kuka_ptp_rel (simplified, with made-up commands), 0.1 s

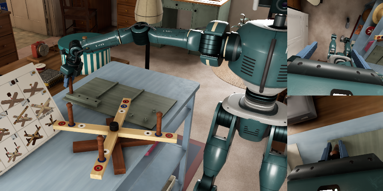R joints 101 93 -124 39 -86 60 -138, 199 -863 928, -1 -34 -94, -100 5 -1, 22. L joints 151 41 -110 109 140 -98 64, 316 157 1264, 0 0 -100, 0 -100 0, 110. Torso joints 428. Base. Camera 1187 18 1604, -78 -37 -50, -44 90 2

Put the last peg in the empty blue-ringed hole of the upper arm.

R: PTP_REL {A1 1.49, A2 1.25, A3 3.95, A4 1.28, A5 -4.85, A6 2.86, A7 0.42}
R: GRIP(0.4)
L: PTP_REL {A1 0.05, A2 0.10, A3 0.00, A4 0.08, A5 0.00, A6 -0.01, A7 0.01}
